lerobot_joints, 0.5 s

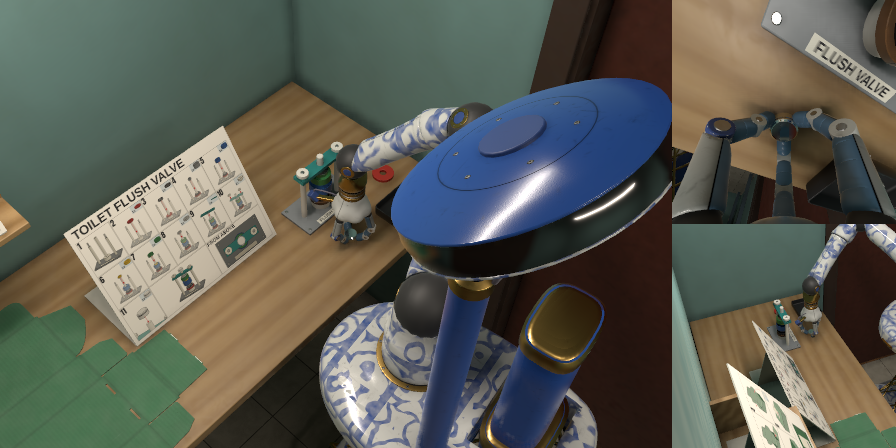R joints -103 -63 -129 110 -70 47 113, 401 -259 13, 0 1 -100, -13 -99 -1, 24, tips 0 -20 145, 17 10 145, -17 10 145. Torso joints 582. Base. Camera -244 680 1472, 37 -50 -78, -80 -59 0
{"j1.pos": -103.1, "j2.pos": -62.5, "j3.pos": -129.0, "j4.pos": 110.3, "j5.pos": -70.2, "j6.pos": 46.9, "j7.pos": 113.1, "grip.pos": 17, "thumb_x.pos": 0.0, "thumb_y.pos": -19.8, "thumb_z.pos": 145.1, "index_x.pos": 17.0, "index_y.pos": 9.9, "index_z.pos": 145.0, "middle_x.pos": -17.2, "middle_y.pos": 9.9, "middle_z.pos": 145.1, "t1.pos": 581.7, "forward.pos": 0.0, "left.pos": 0.0, "turn_left.pos": 0.0}

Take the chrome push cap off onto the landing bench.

{"j1.pos": -103.0, "j2.pos": -62.4, "j3.pos": -129.0, "j4.pos": 110.4, "j5.pos": -70.2, "j6.pos": 46.8, "j7.pos": 113.1, "grip.pos": 18, "thumb_x.pos": 0.0, "thumb_y.pos": -20.8, "thumb_z.pos": 145.1, "index_x.pos": 18.4, "index_y.pos": 10.2, "index_z.pos": 145.4, "middle_x.pos": -18.6, "middle_y.pos": 10.1, "middle_z.pos": 145.4, "t1.pos": 581.4, "forward.pos": 0.1, "left.pos": 0.0, "turn_left.pos": 0.0}
